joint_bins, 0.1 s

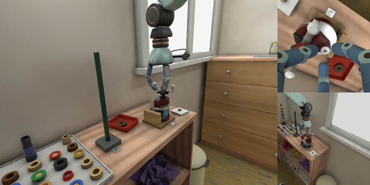R joints 25 19 102 5 50 -95, 421 -198 151, -1 0 -100, 38 92 -1, 26, tips 0 -19 145, 19 11 147, -19 11 146. Torso joints 194. Base. Camera 302 323 289, 37 -89 -28, -93 -37 -5

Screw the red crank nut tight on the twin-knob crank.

129 131 122 128 131 127 51 128 128 128 128 128 128 128 128 128 128 128 128 128
